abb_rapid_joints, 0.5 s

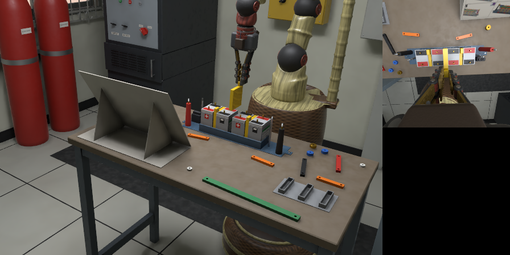R joints 16 -20 25 114 0 60 -10, 401 -104 239, 0 -1 -100, -11 -99 1, 12. Torso joints 186. Base. Camera 1799 413 713, -80 -42 -42, -47 88 2
MoveAbsJ [16.0,-20.0,25.1,114.2,-0.3,59.7,-9.7], vmax, fine, tool0;
g_MoveTo 11.8;
Set_torso [185.9];
Set_base [0.0,0.0,0.0];

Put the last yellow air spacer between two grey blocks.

MoveAbsJ [16.0,-19.6,26.5,115.3,-0.7,56.8,-9.5], vmax, fine, tool0;
g_MoveTo 0.0;
Set_base [0.1,0.1,0.0];
